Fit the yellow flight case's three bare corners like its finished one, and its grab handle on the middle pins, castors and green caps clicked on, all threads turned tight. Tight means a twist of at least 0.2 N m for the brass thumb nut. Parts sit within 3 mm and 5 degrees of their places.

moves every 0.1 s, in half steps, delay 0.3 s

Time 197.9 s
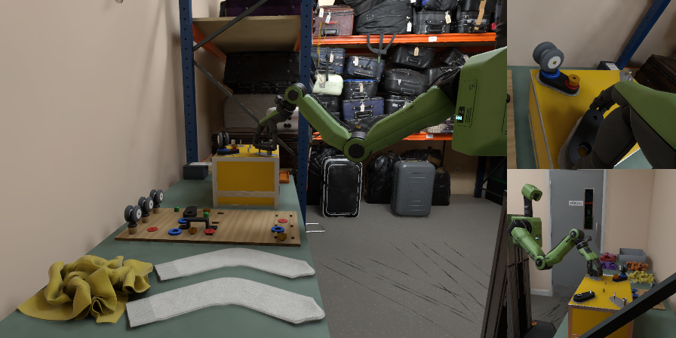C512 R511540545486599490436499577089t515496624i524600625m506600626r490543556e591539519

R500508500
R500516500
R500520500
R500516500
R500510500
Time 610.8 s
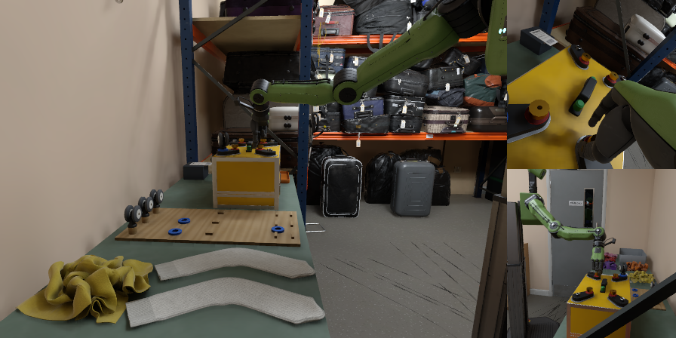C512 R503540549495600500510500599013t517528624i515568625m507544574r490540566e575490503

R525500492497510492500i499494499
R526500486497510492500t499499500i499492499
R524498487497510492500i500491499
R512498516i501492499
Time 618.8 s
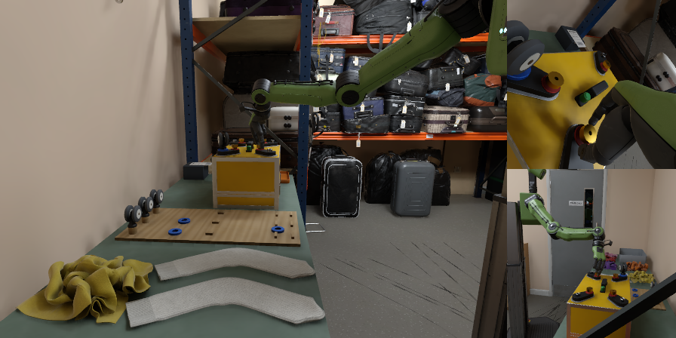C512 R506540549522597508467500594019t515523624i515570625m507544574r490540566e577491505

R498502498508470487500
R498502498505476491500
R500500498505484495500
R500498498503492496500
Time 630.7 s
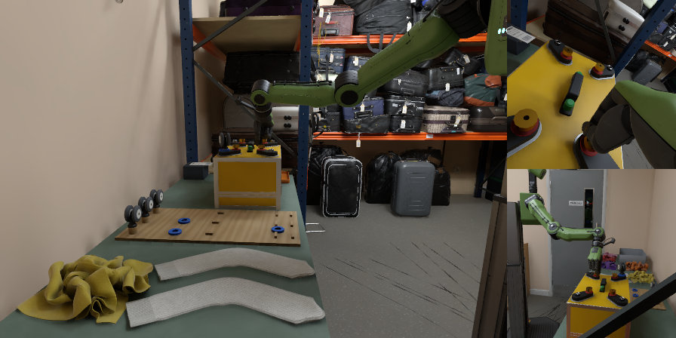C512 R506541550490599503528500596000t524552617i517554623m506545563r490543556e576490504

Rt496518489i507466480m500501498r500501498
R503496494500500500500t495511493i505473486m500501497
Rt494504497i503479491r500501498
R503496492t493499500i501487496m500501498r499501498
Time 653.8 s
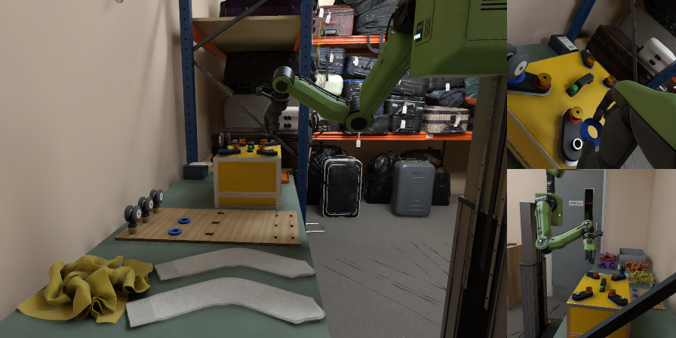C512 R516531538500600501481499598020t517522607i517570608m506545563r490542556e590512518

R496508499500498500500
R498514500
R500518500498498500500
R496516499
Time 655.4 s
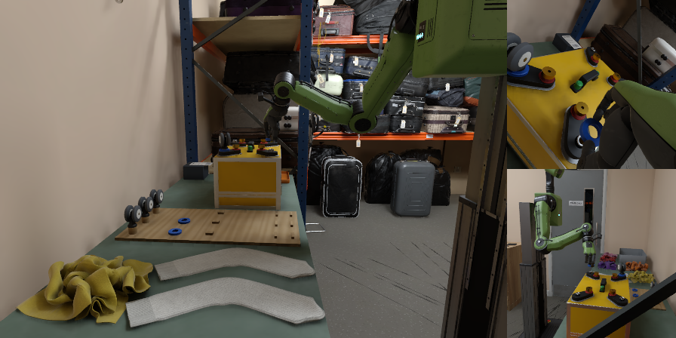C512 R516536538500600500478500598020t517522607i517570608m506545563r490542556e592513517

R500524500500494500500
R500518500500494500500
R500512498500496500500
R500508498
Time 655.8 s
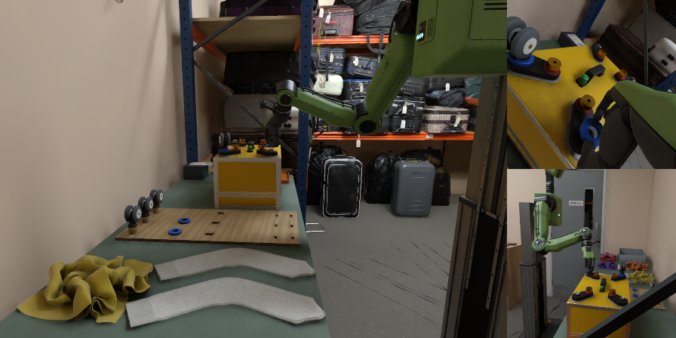C512 R517543538499600500474500597020t517522607i517570608m506545563r490542556e596514516

R500504500500498500500
R500502500
hold
hold
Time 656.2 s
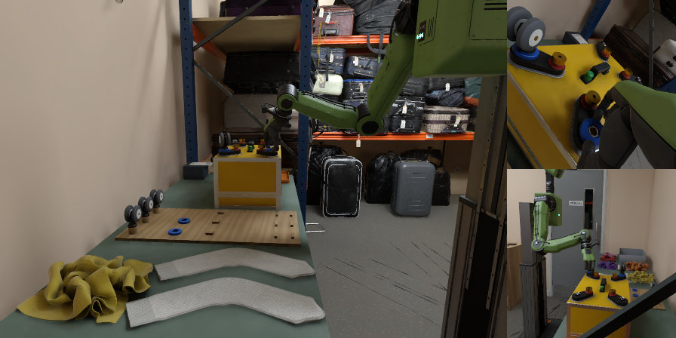C512 R517546538500600500471500596020t517522607i517570608m506545563r490542556e597515516

hold
Rt500503499i500496498
Rt500499500i500499500
Rt500498500i500502500
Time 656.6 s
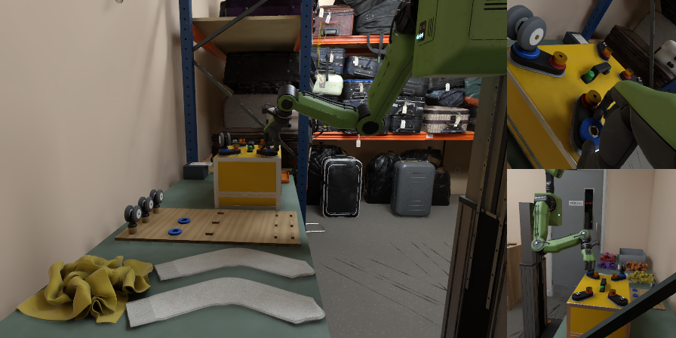C512 R517546538500600500470500596020t517522607i517570608m506545563r490542556e597515516

Rt500497500i500503500
Rt498496500i500504500
Rt499495501i499506500m500499503r500499502
Rm500499506r500499505
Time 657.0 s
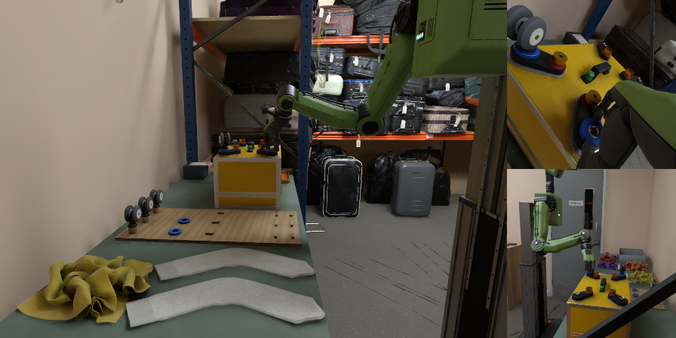C512 R517546538500600500470500596023t517520607i517572608m506545563r490542556e597515516

Rt500499500m500500506r500499505
Rm500500506r500499506
Rm500500505r500499505
R500496500500502500500m500499504
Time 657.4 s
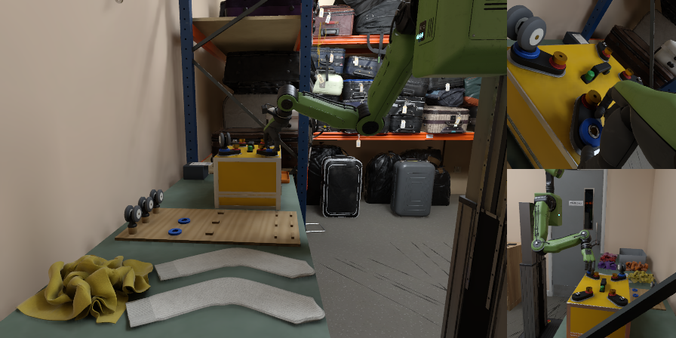C512 R517546538500600500470500596030t516516608i516578608m506544567r490541560e597515516

R500492500
R500480500500506500500m500500502
R500464500500510500500m500500501
R500460500500510500500
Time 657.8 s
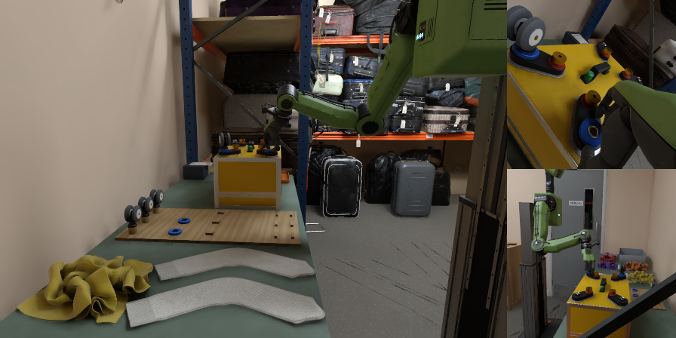C512 R517545538500600500471500596030t516516607i516578608m506543573r490540565e597515516

R500468500500508500500
R500480498
R500490498500502500500
hold
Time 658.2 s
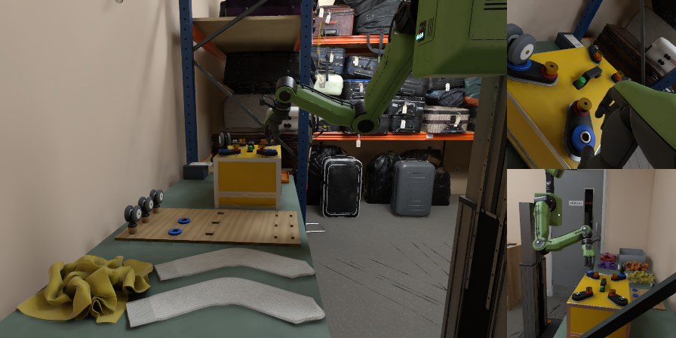C512 R517538538499600500478500598030t516516607i516578608m506543574r490540566e593513517

hold
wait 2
R500488500502500500500t500498501i500501501
R500470500504498503500
R500444500509496509500
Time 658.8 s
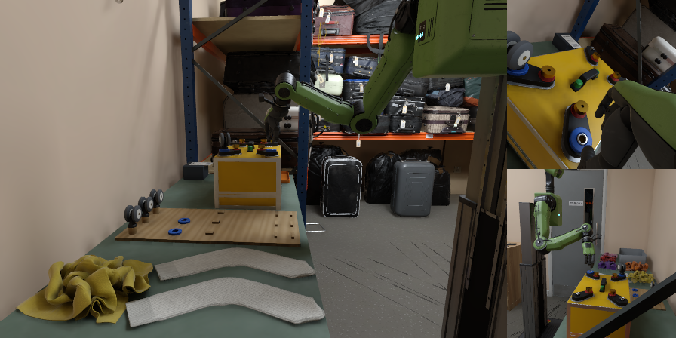C512 R517537538499600500479500598030t516516607i516578608m506543574r490540566e593513517

R500424498514492514500
R494424497514486512500
R480438497513482510500
R450468499504480503500
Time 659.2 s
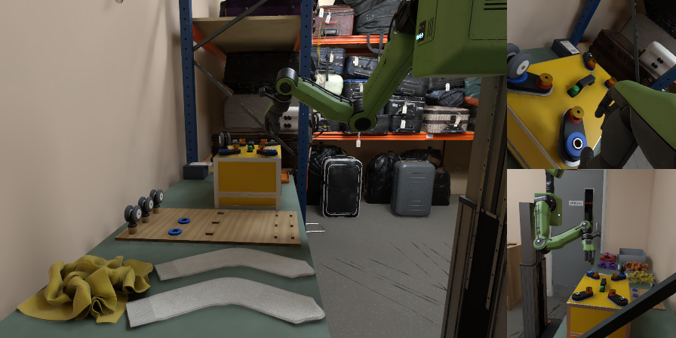C512 R516528538495600505477494597032t516514608i516579609m506543574r490540566e593510521

R424500497497478495500
R408520491491474493500
R401524484491472491500
R403522474491470493500
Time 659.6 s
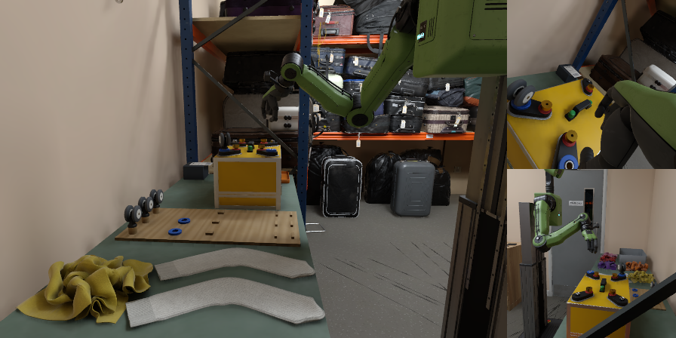C512 R511517538489599510466486593032t516514608i516579609m506543574r490540566e589509522

R406520464493468493500
R407516456495466493500
R408510450495466495500
R411506445496464497500
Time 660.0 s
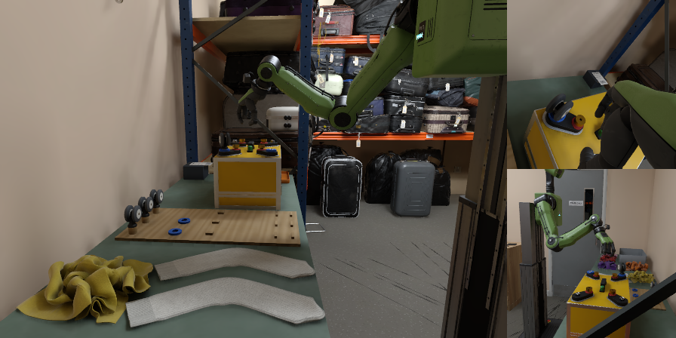C512 R491522535494600502447495585032t516514608i516579609m506543574r490540566e573509512

R416502439498464498500
R421498434498464500500
R423494428500466500500
R428490425502464500500
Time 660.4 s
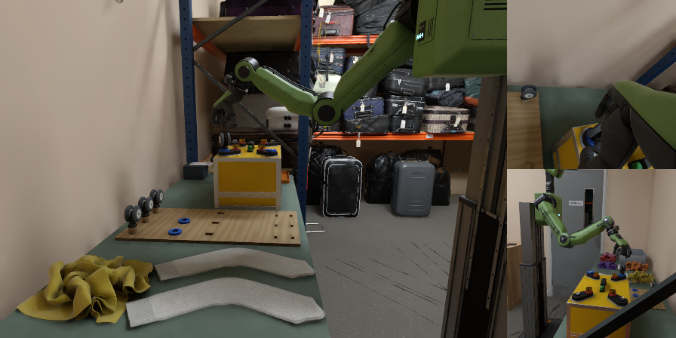C512 R471524524499600497427501568032t516514608i516579609m506543574r490540566e557505501

R432486424504464501500
R440482425504468503500
R449482432504472503500
R465486450504480503500
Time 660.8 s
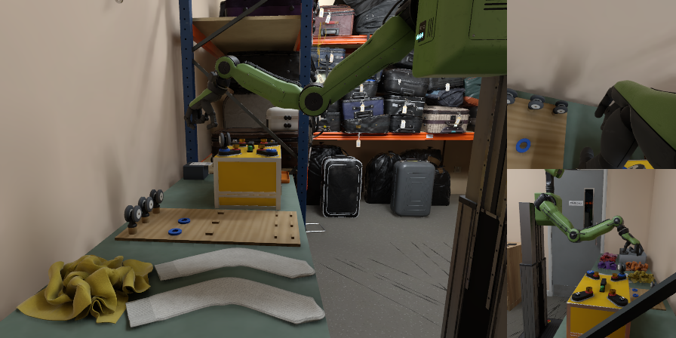C512 R454523509501600497411502546032t516514608i516579609m506543574r490540566e545498490

R480492471502488502500
R492496487
hold
R500500500500500500500
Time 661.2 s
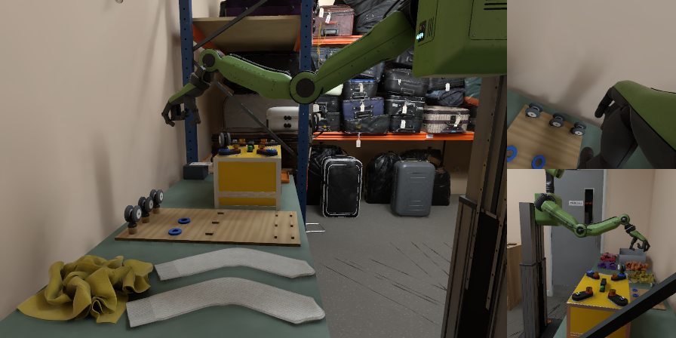C512 R443519496501600500404501526032t516514608i516579609m506543574r490540566e537490482

hold
R500500498
R500506498
R502516500e500516500
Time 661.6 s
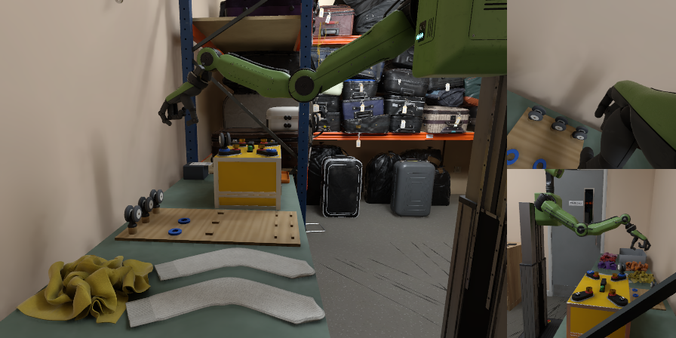C512 R442519494500600500403500524032t516514608i516579609m506543574r490540566e536489481

R502526500e500528500
R500534500e500536500
R498542500e500540500
R500552500e502546500
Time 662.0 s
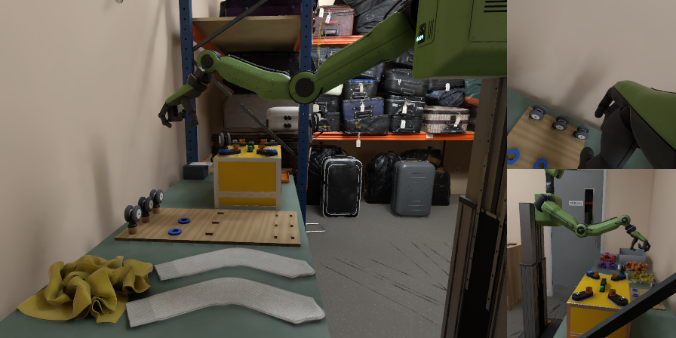C512 R443521494500600500403500524032t516514608i516579609m506543574r490540566e537491481

R500550500e502544500
R500544500e500542500
R500538500e500540500
R500536500e500540500
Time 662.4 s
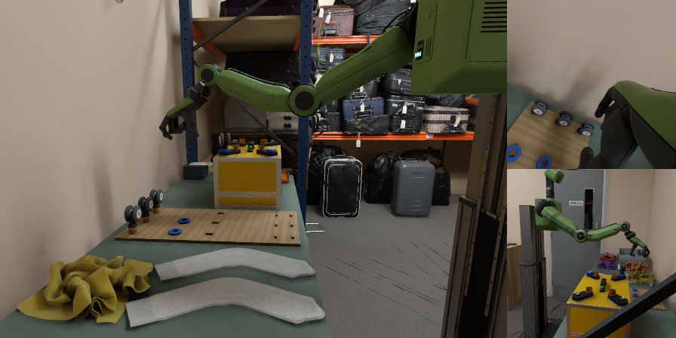C512 R442531494500600500403500524032t516514608i516579609m506543574r490540566e537499481

R500538500e500540500
R500540500e500542500
R500542500e500544500
R500544500e500544500
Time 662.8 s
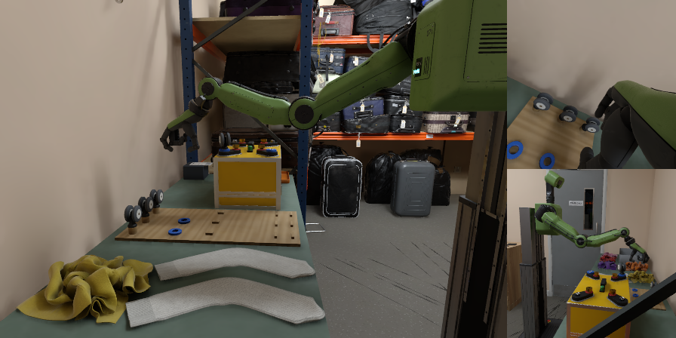C512 R442540494500600500403500524032t516514608i516579609m506543574r490540566e537508481

R500544500e500542500
R500540500e500540500
R500538500e500540500
R500540500e500542500
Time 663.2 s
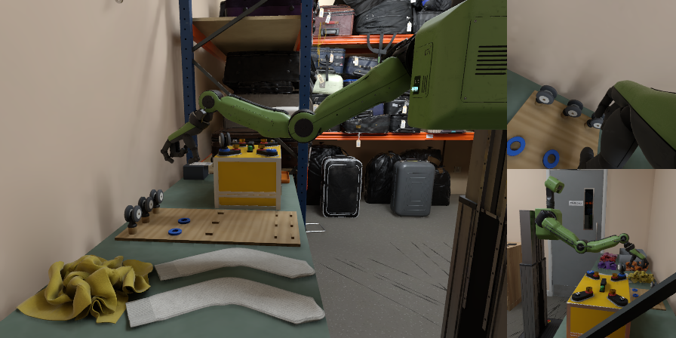C512 R442550494500600500403500524032t516514608i516579609m506543574r490540566e537518481

R500542498e500544500
R500544498e500544500
R500544500e500544500
R500544500e500544500
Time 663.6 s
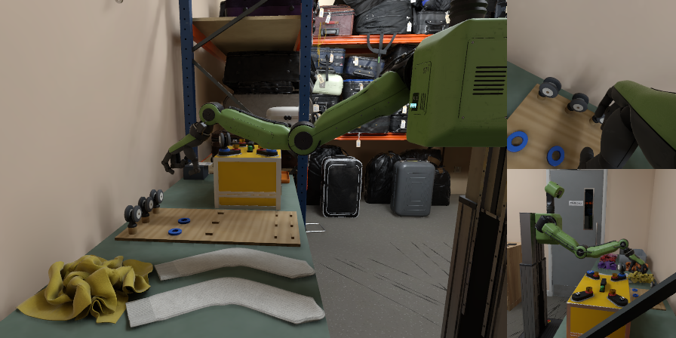C512 R442559494500600500403500524032t516514608i516579609m506543574r490540566e537527481

R500540500e500542500
R500534500e498540500
R500524500e498532500
R500512500e498518500
